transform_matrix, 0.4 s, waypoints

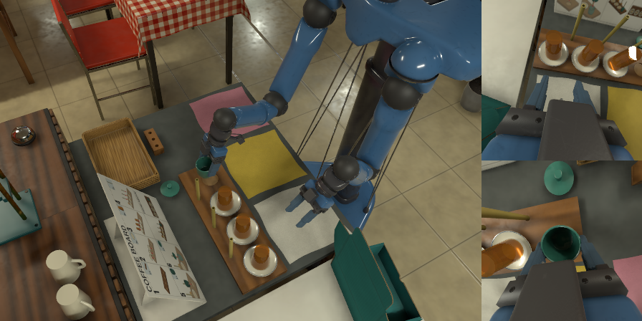R 604 -43 883, 31 0 -95, -1 -100 0, 67. L 460 305 952, 67 0 -74, 0 -100 0, 51. Base. Camera 949 785 2130, -30 -51 -81, -88 47 3
right matrix: 0.951 -0.008 0.311 0.604 -0.006 -1.000 -0.005 -0.043 0.311 0.002 -0.951 0.883; gripper: 0.067
left matrix: 0.742 0.004 0.671 0.460 0.004 -1.000 0.002 0.305 0.671 0.001 -0.742 0.952; gripper: 0.051
base: 0.000 0.000 0.000

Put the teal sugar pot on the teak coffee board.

right matrix: 0.951 -0.006 0.310 0.601 -0.006 -1.000 -0.002 -0.027 0.310 0.000 -0.951 0.877; gripper: 0.062
left matrix: 0.742 0.003 0.670 0.460 0.004 -1.000 0.000 0.305 0.670 0.002 -0.742 0.952
